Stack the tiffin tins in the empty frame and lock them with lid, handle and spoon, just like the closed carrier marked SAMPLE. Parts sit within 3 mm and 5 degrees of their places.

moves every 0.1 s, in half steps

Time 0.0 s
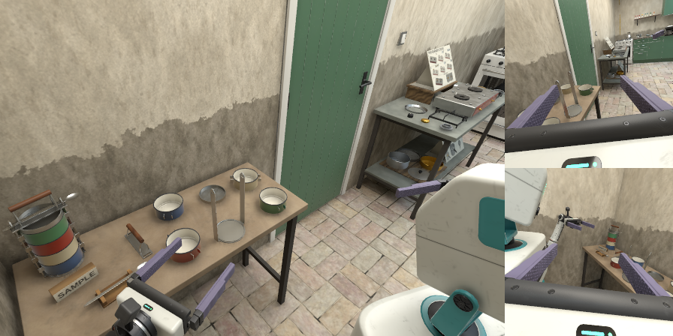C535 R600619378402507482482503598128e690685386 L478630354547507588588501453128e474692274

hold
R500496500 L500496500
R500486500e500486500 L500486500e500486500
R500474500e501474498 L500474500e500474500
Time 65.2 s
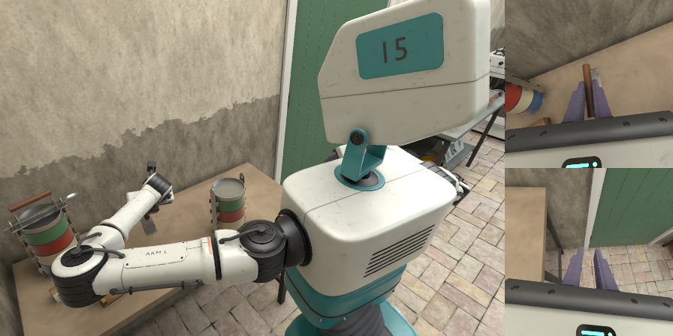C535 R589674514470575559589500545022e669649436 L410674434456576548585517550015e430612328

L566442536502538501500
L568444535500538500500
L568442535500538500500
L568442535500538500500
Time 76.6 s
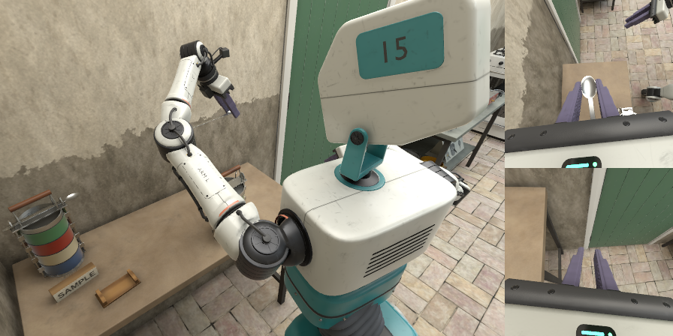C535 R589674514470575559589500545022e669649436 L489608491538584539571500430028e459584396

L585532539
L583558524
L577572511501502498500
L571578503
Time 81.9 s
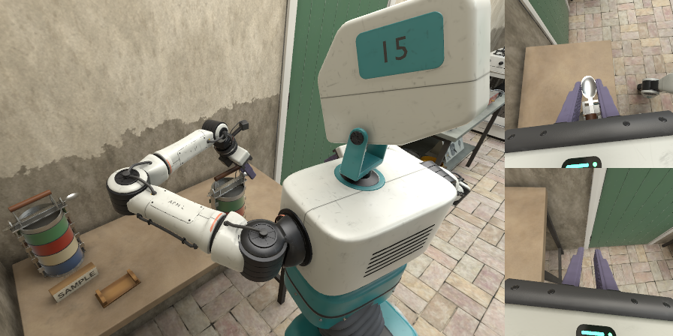C535 R589674514470575559589500545022e669649436 L502656463538584538570500429028e437603374

hold
L500500500500500500519
hold
hold
hold
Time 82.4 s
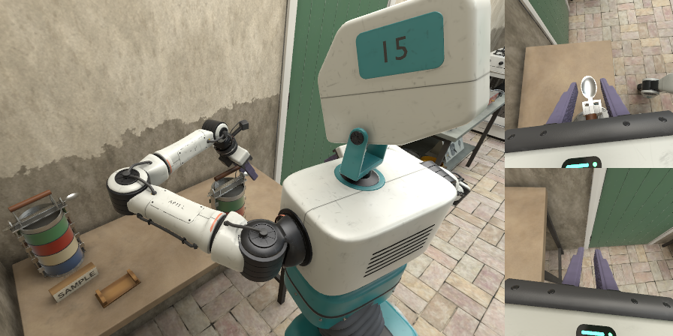C535 R589674514470575559589500545022e669649436 L502656463538584538570500429047e437603374

hold
hold
L511482509
L524464518
L550458522
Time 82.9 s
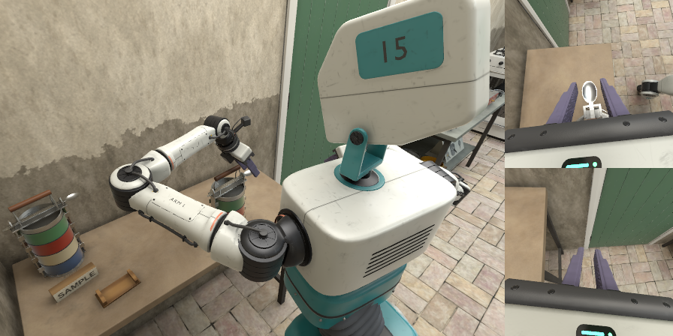C535 R589674514470575559589500545022e669649436 L504653465539584538570500429047e438601376

L571460519
L585466512
L587474506
L572484502
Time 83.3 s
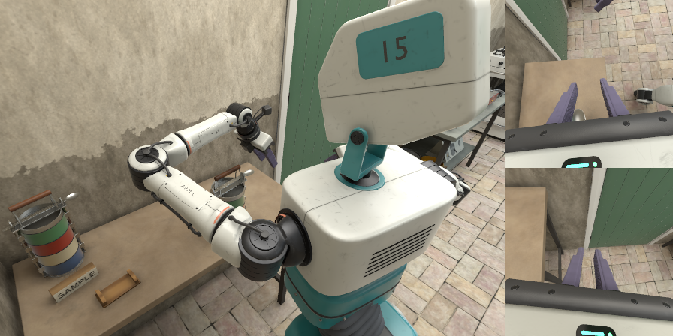C535 R589674514470575559589500545022e669649436 L519645468538584538570500429047e446596387

L552490500
L526494501
hold
hold
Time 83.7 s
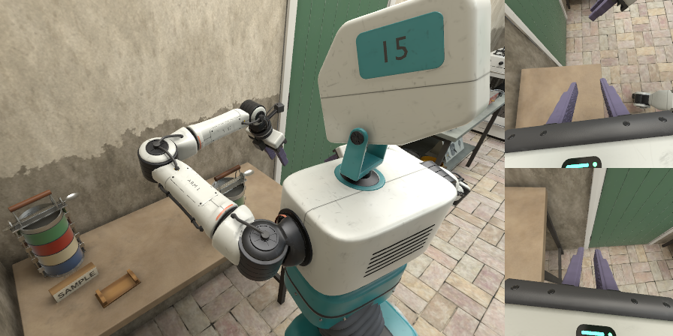C535 R589674514470575559589500545022e669649436 L529643468538584538570500429047e449594390

hold
hold
hold
hold
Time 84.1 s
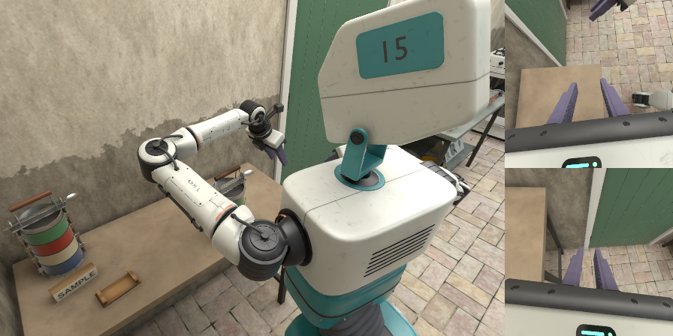C535 R589674514470575559589500545022e669649436 L529643468538584538570500429047e449594390

hold
hold
hold
hold
